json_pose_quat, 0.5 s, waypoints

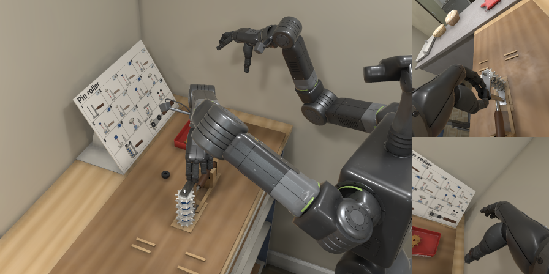R 597 -183 331, 38 0 -92, 92 0 38, 96, tips 15 -12 123, 21 106 124, 4 106 125, -13 107 122, -28 104 102. L 470 174 160, 0 0 -100, 58 -82 0, 22, tips 15 -27 125, 24 -64 126, 7 -64 126, -10 -41 66, -21 -39 60. Base. Camera -148 914 1100, 47 -61 -64, -78 -62 1
{"right": {"position": [0.597, -0.183, 0.331], "rotation": [0.140, 0.693, 0.694, 0.137], "gripper": 0.096, "thumb": [0.015, -0.012, 0.123], "index": [0.021, 0.106, 0.124], "middle": [0.004, 0.106, 0.125], "ring": [-0.013, 0.107, 0.122], "little": [-0.028, 0.104, 0.102]}, "left": {"position": [0.470, 0.174, 0.160], "rotation": [0.001, -0.953, -0.303, -0.001], "gripper": 0.022, "thumb": [0.015, -0.027, 0.125], "index": [0.024, -0.064, 0.126], "middle": [0.007, -0.064, 0.126], "ring": [-0.010, -0.041, 0.066], "little": [-0.021, -0.039, 0.060]}, "base": [0.000, 0.000, 0.000]}

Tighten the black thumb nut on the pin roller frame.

{"right": {"position": [0.597, -0.184, 0.331], "rotation": [0.141, 0.693, 0.694, 0.136]}, "left": {"position": [0.470, 0.174, 0.159], "rotation": [0.001, -0.999, -0.037, 0.000], "gripper": 0.004, "thumb": [0.017, -0.043, 0.120], "index": [0.022, -0.055, 0.123], "middle": [0.006, -0.056, 0.123], "ring": [-0.010, -0.041, 0.060], "little": [-0.020, -0.040, 0.056]}}
